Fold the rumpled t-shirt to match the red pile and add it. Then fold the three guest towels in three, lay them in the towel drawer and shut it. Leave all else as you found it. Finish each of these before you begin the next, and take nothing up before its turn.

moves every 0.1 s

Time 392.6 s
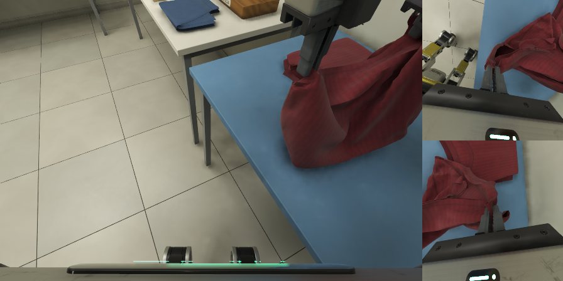C557 R603550350540587530579451536005e617503272 L539549317509600502588491546004e464493297 E500556

R500500516 L500500517 B484500500
R500500515 L500500515 B484500500
R500499515 L500500514 B485500500
R500500515 L500500515 B485500500
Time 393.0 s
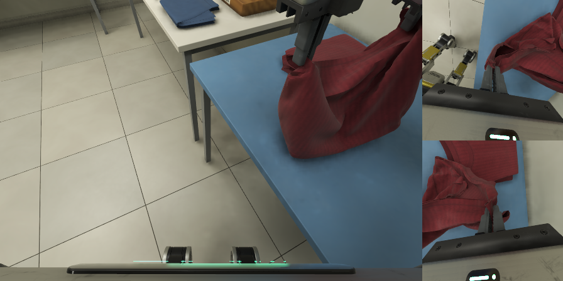C557 R603550357540587530579451536005e613502277 L539549324509600502588491546004e466496297 E500556

R500500514 L500500515 B486500500
R500500513 L500500513 B486500501
R500499513 L500500512 B487500501
R499499512 L500500511 B488500500
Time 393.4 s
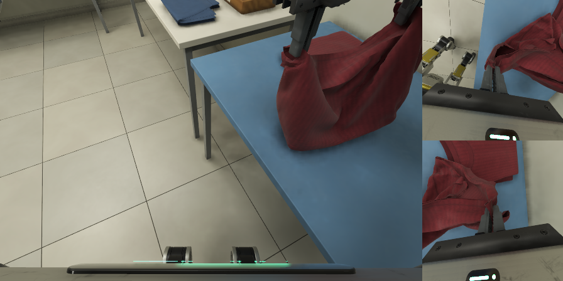C557 R603550363540587530579451536005e610502281 L538549330509600502588491546004e469498297 E500556

R500500511 L500500511 B489500500
R500500510 L500500510 B490500500
R500499508 L500500509 B491500500
R500499508 L500500508 B492500500
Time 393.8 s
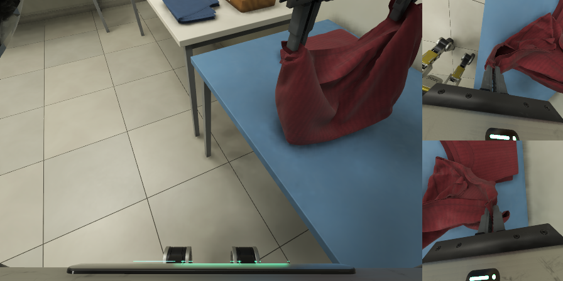C557 R602550368540587530579451536005e607502284 L538549335509600502588491546004e471500297 E500556

R500500507 L500500507 B493500500
R500500506 L500500506 B494500500
R500500504 L500500505 B495500500
R500500503 L500500503
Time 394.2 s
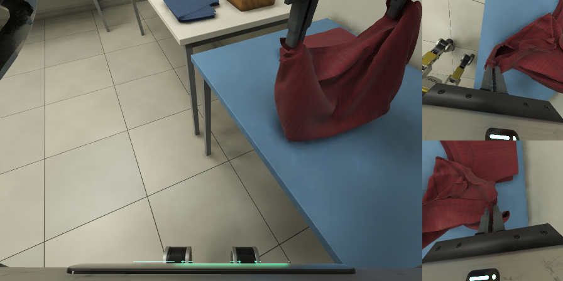C557 R602550370540587530579451536005e605503286 L538550338509600502588491546004e473501297 E500556

R500500502 L500500502 B498500500
L500500502
R500499501 B499500499
R499499501 L499499501 B500500497
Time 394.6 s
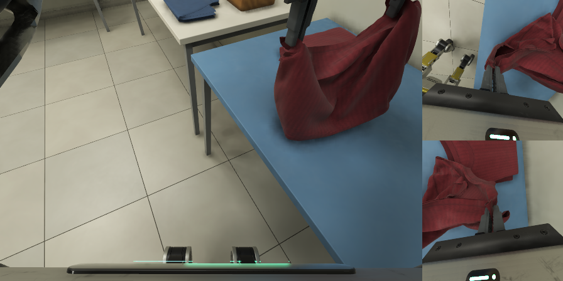C557 R602550371540587530579451536005e604503287 L538550338509600502588491546004e473502297 E500556

R498500502 L498500501 B500500495
R496500503 L497500501 B500500492
R494499504500499500500 L495500501500499500500 B500500489
R492499505500498500500 L494499502500498500500 B500500487
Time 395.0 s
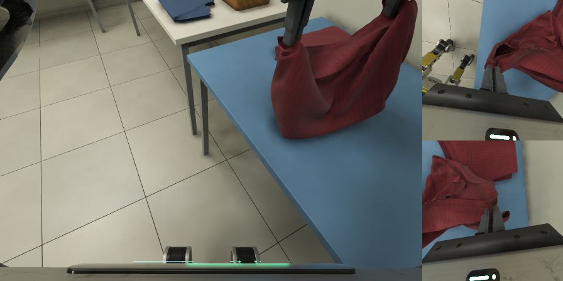C557 R601550372540587530579451536005e603503288 L537550339509600502588491546004e472501298 E500556

R490500507500498500500 L492499503500498500500 B500500486
R487500508500498499500 L490500503500498500500 B500500484
R485500509500497499500 L488500503500497500500 B500500482
R484500510500497500500e488497507 L487500504500497500500 B500500480
